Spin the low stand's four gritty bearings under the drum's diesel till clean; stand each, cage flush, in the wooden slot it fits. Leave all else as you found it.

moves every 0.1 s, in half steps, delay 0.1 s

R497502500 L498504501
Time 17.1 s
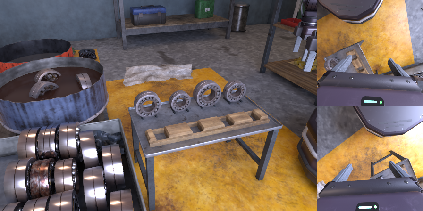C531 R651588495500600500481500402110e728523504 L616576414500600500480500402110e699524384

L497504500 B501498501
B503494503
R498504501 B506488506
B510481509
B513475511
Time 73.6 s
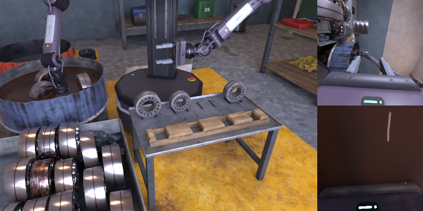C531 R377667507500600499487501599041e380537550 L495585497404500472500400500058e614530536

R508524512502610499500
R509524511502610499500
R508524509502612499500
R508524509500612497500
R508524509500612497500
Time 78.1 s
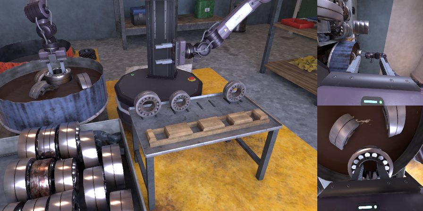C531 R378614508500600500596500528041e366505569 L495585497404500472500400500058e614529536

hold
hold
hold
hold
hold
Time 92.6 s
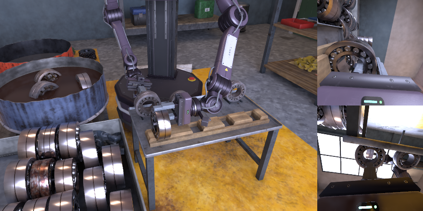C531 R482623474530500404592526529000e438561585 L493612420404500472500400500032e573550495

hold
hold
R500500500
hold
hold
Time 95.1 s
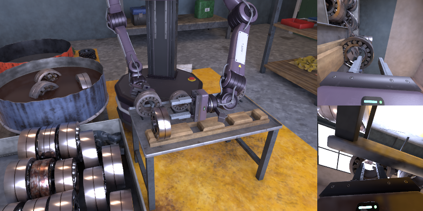C531 R487626460527500404588540524034e444565571 L508611425404500473500400499050e583548499

hold
hold
hold
hold
hold
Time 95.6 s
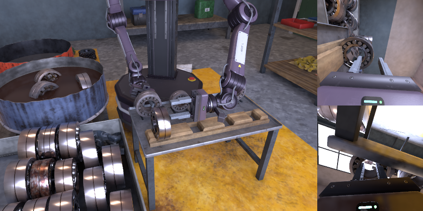C531 R487626460527500404588540524034e444565571 L508611425404500473500400499050e583548499

hold
R498482501 L496486517500500500506
R494462502 L493468535
R487448503503502500500 L492448555
R477442504507504499500 L488434569
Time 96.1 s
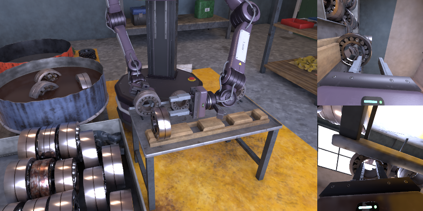C531 R485623460526503404588541525034e441564577 L507606429404500473500400499050e592546507

R455458515518504500500 L484438583
R437462523526506499500 L481448594498500501500
R426462525527508500500 L480460599
R426462527528508502500 L480470605498500501500
R421464529530508501500 L481480606
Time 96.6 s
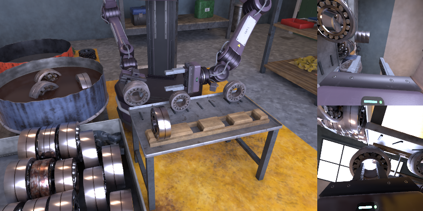C531 R473616466522525406589535530034e433558591 L503593451404500472500400499056e604540521

R420468530528506499500 L481486606
R413472531527506500500 L480488608
R411478532528508502500 L478488606
R416482531528508502500 L482490601
R420486533528508502500 L483492594
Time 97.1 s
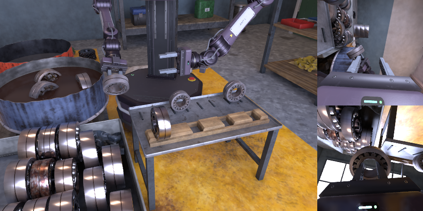C531 R448611476514558420590525535034e417547602 L497587482404500472500400500056e612532534

R417490532530508503500 L486494573
R415494534531508502500 L491496550500500500500
R411496535531508502500 L497500524
R410496536530506503500 L499500508
R407496536530506503500
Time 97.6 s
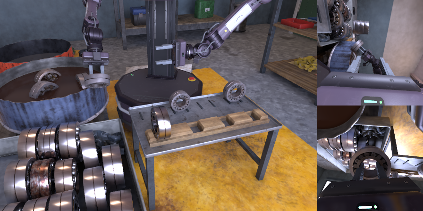C531 R425612487508582443592516535034e403541602 L495586496404500472500400500056e613530537

R405496537531508502500
R404496539531508502500 L501504502
R405496540532508504500
R404496541532508504500
R405494540532508504500e435466450
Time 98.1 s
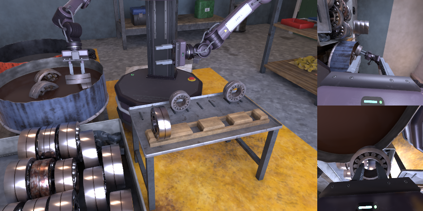C531 R401614498504596472594506533035e391538592 L495586497404500472500400500056e613530537

R411494538531508505500e423444445
R418492534528506505500e427436447
R439488527521506503500e445442458
R458486518514504501500e461452470
R479488510507502502500e476466481
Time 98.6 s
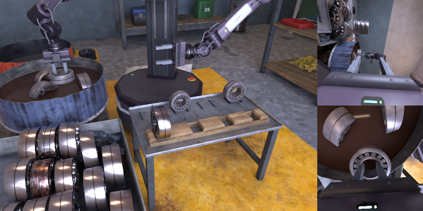C531 R380614507501600497596500528035e376525580 L495586497404500472500400500056e613530537

R489490502e485476489
R497490500500500500500e490484495
hold
hold
hold
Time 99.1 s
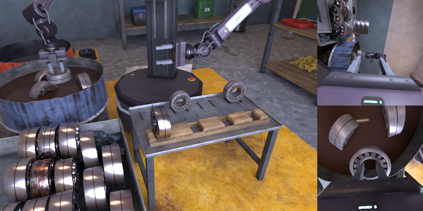C531 R378615508501600500596499528035e374523578 L495586497404500472500400500056e613530537

hold
hold
L504502502
hold
hold
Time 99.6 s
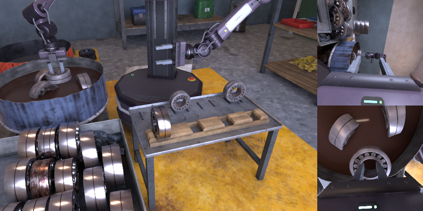C531 R378615508501600500596499528035e374523578 L495586497404500472500400500056e613530537

hold
hold
hold
hold
hold
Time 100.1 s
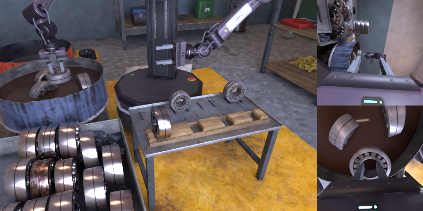C531 R378615508501600500596499528035e374523578 L495586497404500472500400500056e613530537

R503510500
R503536500
R501564502
R499580498
R500590500
